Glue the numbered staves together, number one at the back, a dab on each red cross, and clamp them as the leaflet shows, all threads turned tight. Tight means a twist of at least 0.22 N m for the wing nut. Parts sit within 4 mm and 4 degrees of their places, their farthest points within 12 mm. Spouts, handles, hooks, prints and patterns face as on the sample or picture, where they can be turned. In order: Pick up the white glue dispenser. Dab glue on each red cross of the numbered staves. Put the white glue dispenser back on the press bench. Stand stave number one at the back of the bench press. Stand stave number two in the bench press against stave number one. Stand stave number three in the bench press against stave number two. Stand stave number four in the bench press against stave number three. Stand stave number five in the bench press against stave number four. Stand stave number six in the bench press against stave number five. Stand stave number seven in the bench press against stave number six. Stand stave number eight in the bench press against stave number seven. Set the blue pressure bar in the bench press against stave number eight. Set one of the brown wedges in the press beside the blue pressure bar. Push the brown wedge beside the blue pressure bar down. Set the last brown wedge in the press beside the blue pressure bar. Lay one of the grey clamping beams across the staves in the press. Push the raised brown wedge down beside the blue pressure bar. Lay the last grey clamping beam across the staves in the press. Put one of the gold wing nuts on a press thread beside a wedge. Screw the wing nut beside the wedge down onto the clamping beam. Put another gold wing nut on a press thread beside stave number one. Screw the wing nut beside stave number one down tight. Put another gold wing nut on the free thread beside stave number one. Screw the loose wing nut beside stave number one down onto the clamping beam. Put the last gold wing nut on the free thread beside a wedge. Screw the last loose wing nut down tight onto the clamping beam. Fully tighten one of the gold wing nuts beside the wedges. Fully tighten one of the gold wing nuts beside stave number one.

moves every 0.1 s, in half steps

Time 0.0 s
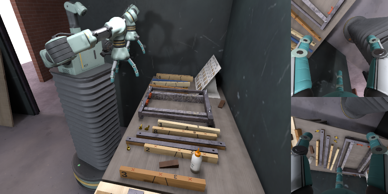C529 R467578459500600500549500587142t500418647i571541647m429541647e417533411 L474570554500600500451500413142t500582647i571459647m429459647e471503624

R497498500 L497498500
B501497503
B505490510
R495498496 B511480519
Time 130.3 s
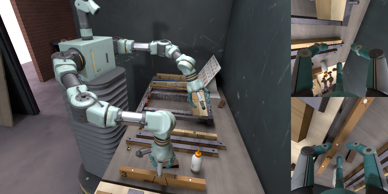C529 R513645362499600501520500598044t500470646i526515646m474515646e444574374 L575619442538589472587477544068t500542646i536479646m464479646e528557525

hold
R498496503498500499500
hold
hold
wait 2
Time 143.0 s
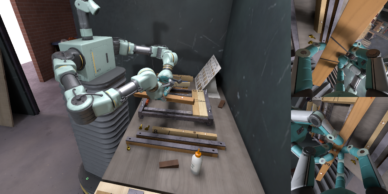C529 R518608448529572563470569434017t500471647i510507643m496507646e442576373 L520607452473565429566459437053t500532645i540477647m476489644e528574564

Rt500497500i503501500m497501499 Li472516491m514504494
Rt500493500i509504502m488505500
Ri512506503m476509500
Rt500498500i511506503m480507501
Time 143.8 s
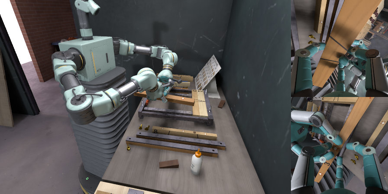C529 R517607447529572563470570435044t500469647i525514646m474515647e442576373 L520607452473565429566458437050t500529644i540477647m477493643e528574564

R486468475i501501500
R482458467 Lm514497496
R472462447486504502500 L511496513508492506500
R455476423465508507500 L534496535521480515500
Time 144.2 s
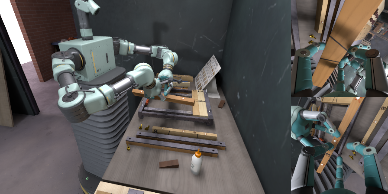C529 R513601439529575559469566431044t500470647i526515646m474515647e438571369 L521607454473567430568462438050t500529644i540477647m477493643e528573564

R443494399445514512500 L554496554534468525500
R437504392436516513500 L563496563540462527500
R437516392435518512500 L564498564540460527500m515496496
R441528395436518513500 L564504564540458524500
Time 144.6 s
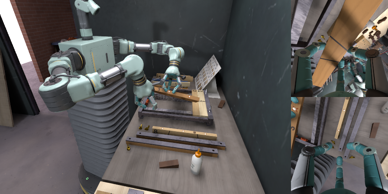C529 R502603417527594522457532416044t500470647i526515646m474515647e430557364 L533608466476578442586490451050t500529644i541477647m478493643e528566567

R448538405440516511500 L563508563539456521500
R458544425449514509500 L562512560539456518500
R471536452462508507500 L562516560537454517500
R484518478 L561522559535452516500
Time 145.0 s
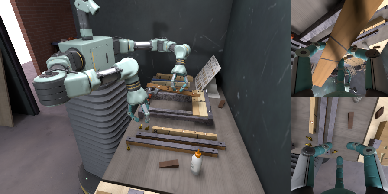C529 R495611403522597491449504414044t500470647i526515646m474515647e428552364 L546611477481588456597511479050t500529644i541477647m478493643e529560568

L559526558537450514500
L556532556536450512500m515495496
L554536554536450509500
L551544552535450506500
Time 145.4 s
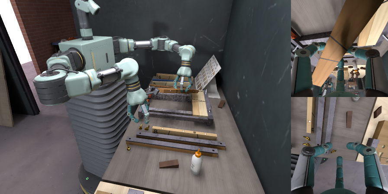C529 R495611403522597490449503414044t500470647i526515646m474515647e428551364 L557619489485595472597520515050t500529644i541477647m478492643e529558566

R499498502 L551550549534448505500
L546556546533448502500
L544560542533448499500t500493498m516494495
L541564539532446496500
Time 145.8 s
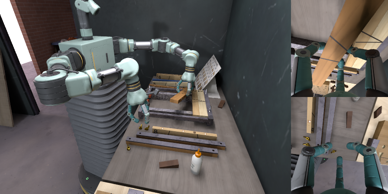C529 R495611403522597490449503414044t500470647i526515646m474515647e428551364 L566630498490599489585514550050t500529644i541477647m478492643e530559561

L532562534528450496500
L524556528524458495500
L515536516516472495500
L506516509508486496500
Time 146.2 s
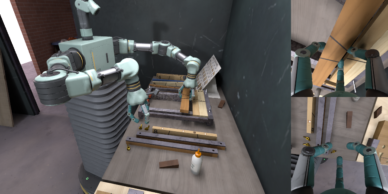C529 R495611403522597490450503414044t500470647i526515646m474515647e428551364 L571641502494600501570503571050t500529644i541477647m478492643e530563555

hold
hold
hold
R497498500 L497496500
R497498500500502500500
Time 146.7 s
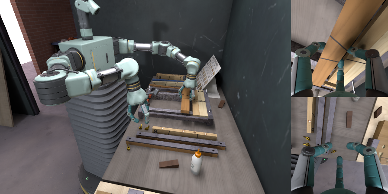C529 R495611403522597490449503414044t500470647i526515646m474515647e428551364 L571641503495600501570503572050t500529644i541477647m478492643e530564555

L496500502
L495508504503498500500
L494516505
L495522504503498500500
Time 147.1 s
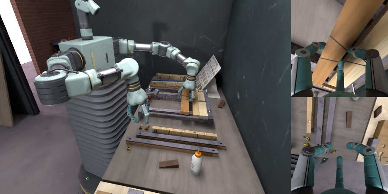C529 R495611403522597490449503414044t500470647i526515646m474515647e428551364 L571643503495600503569502572050t500529644i541477647m478492643e530565555

L496520502
L497516500t500495498m516494495
L497508500
hold
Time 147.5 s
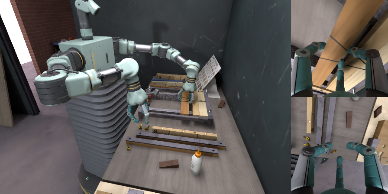C529 R495611403522597490449503414044t500470647i526515646m474515647e428551364 L571647503495600503569501573050t500529644i541477647m478492643e530567554

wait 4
L496494502
hold
hold
hold
Lt500498499i484508497m507499498
Lt500499500i500500501m501500500
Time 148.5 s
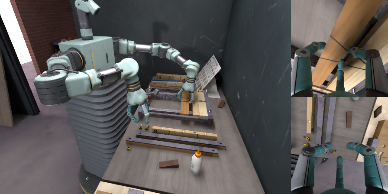C529 R495611403522597490449503414044t500470647i526515646m474515647e428551364 L571647503495600503569501573051t500529644i541477647m478492643e530567554

Lt500501500i501499500m499499500
Lt500503500i502499500m498498500
Lt500504500i502499499m497497500
Lt500512501i505497500m488491502
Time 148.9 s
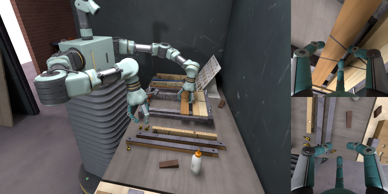C529 R495611403522597490449503414044t500470647i526515646m474515647e428551364 L571646503495600503569501573057t500532644i545475647m476491643e530567554

Lt500516502i509494500m482486503
Lt500514502i506496500m484487503
Lt500508501i501499499
Lt500504500i496502499m495496500
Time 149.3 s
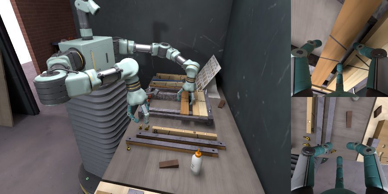C529 R495611403522597490449503414044t500470647i526515646m474515647e428551364 L571646503495600503569501573086t500548646i551471647m460477647e530567554

L496494502499500492500t500502500i495503500m496497500
L492488504495498476500i494503500
L489482505489498465500
L485480507486498458500
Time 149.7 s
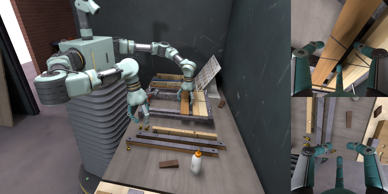C529 R495611403522597490449503414044t500470647i526515646m474515647e428551364 L570645503507600500568495573086t500550646i545474647m456475647e529566561

L485478507486500458500m501500500
L486480505489498457500e490496547
L500484500490498466500e494500525
L523490492e499504502
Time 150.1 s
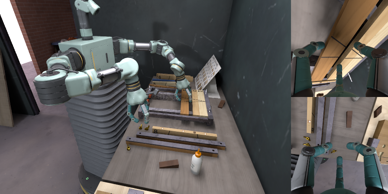C529 R495611403522597490449503414044t500470647i526515646m474515647e428551364 L569642504534594493564482574085t500550646i544475647m457475647e527565572

L536496492e504506481
L536498492i498501500e506502475
L524498495
L515496496
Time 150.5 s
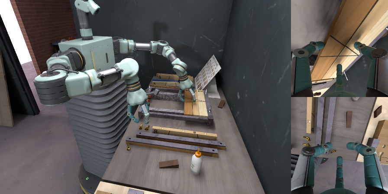C529 R495611403522597490449503414044t500470647i526515646m474515647e428551364 L576642502536593492564482575085t500550646i545474646m457475647e528565569

L510496500i497501500
hold
L493496502i495503500
L479492505i494504500
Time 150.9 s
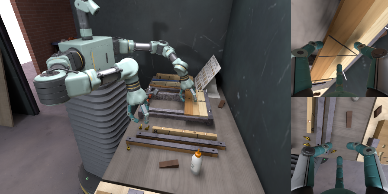C529 R495611403522597490449503414044t500470647i526515646m474515647e428551364 L577641502536593492564482575087t500550646i546473646m457475647e528565569

L475490507i494504500
L481492506
Li501500500
Li502499500
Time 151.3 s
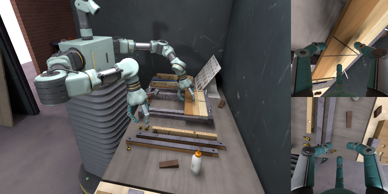C529 R495611403522597490449503414044t500470647i526515646m474515647e428551364 L574640503536593492564481575082t500550646i541476646m457475647e528565571

hold
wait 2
L497498500
L498500499
hold
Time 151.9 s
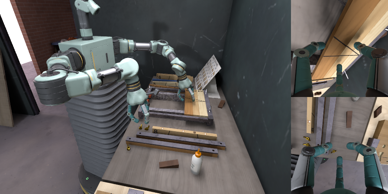C529 R495611403522597490449503414044t500470647i526515646m474515647e428551364 L574641503536593492564482575084t500550646i543476646m457475647e528565571

hold
hold
L499464502
L496432502
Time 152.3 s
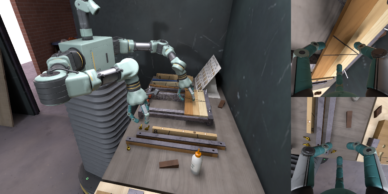C529 R495611403522597490449503414044t500470647i526515646m474515647e428551364 L574637503536593492564482575084t500550646i543476646m457475647e528564570

L497408500
L496410502
L499422502
L499438502
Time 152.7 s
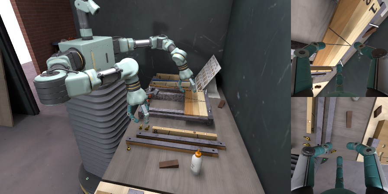C529 R495611403522597490449503414044t500470647i526515646m474515647e428551364 L574622503536593492564482575084t500550646i543476646m457475647e528556573

L497462500
hold
hold
hold
B500501500
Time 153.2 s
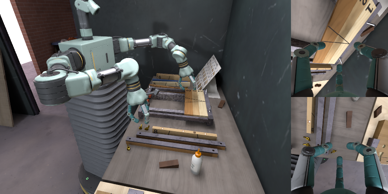C529 R495611403522597490449503414044t500470647i526515646m474515647e428551364 L574619503536593492564482575084t500550646i543476646m457475647e527553573

B498509500
B496524499
B494538499
B492545499
